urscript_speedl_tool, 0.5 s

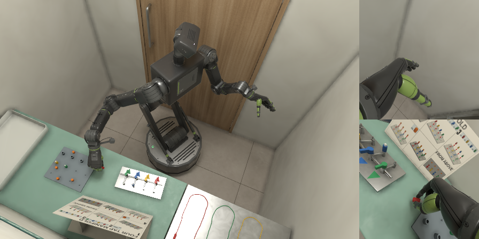R -406 1480 532, 1 100 -1, 3 -1 -100, 2, tips 16 35 124, 16 60 126, 7 44 68, -10 41 59, -22 40 54. L 576 1359 852, 34 49 -80, -90 -9 -43, 96, tips 15 12 123, 21 -106 124, 4 -106 125, -13 -107 122, -28 -104 102. Base. Camera 1542, 3 86 50, 100 -3 0

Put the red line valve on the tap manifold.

speedl(in_tool([-0.062, 0.020, -0.005, 0.04, -0.56, 0.39]), a=5) # right
rq_move(255) # right
set_thumb([0.000, 0.000, 0.000]) # right
set_index([0.000, 0.000, 0.000]) # right
set_middle([0.000, 0.000, 0.000]) # right
set_ring([0.000, 0.000, 0.000]) # right
set_little([0.000, 0.000, 0.000]) # right
speedl(in_tool([0.000, 0.000, 0.000, 0.00, 0.00, 0.00]), a=5) # left
rq_move(0) # left
set_thumb([0.000, 0.000, 0.000]) # left
set_index([0.000, 0.000, 0.000]) # left
set_middle([0.000, 0.000, 0.000]) # left
set_ring([0.000, 0.000, 0.000]) # left
set_little([0.000, 0.000, 0.000]) # left
set_base([0.000, 0.000, 0.000])
